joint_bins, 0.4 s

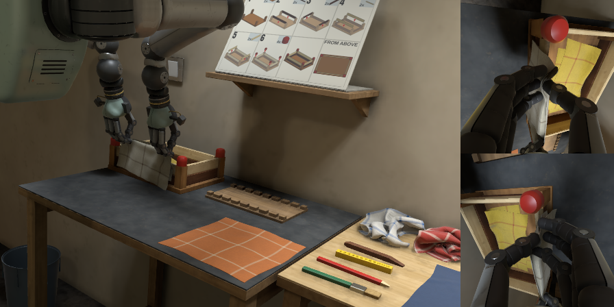R joints 98 14 -116 97 -66 -12 2, 565 -55 128, 29 -5 -95, -94 14 -30, 3, tips 0 -5 141, 23 10 144, 0 16 145, -23 -5 144. L joints 100 29 -119 102 -57 -12 -28, 581 134 125, 28 -4 -96, 95 -15 29, 1, tips 0 16 143, 23 4 144, 0 -2 146, -23 4 144. Torso joints 791. Base. Camera -612 -873 480, 86 44 -24, 48 -88 9

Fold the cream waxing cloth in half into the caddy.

127 125 122 109 137 133 115 0 128 128 128 128 128 128 128 128 128 128 128 128 123 120 128 107 134 132 116 0 128 128 128 128 128 128 128 128 128 128 128 128 128 128 128 128
